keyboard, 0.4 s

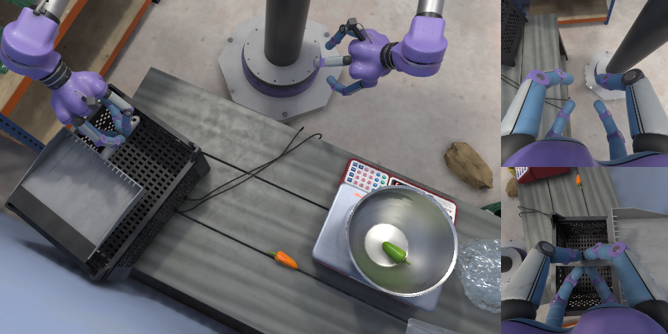R -315 941 364, 47 81 -35, -89 42 -19, 23, tips 0 -20 172, 18 -5 173, -7 23 175, -22 7 174. L 209 991 583, -56 75 36, -8 -48 88, 64, tips 0 42 179, 42 0 179, 0 -42 178, -42 0 179. Camera 1239, -1 96 29, 100 1 0

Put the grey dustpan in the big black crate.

R> d5 f62 w1 i5 j5 x15 L> x1
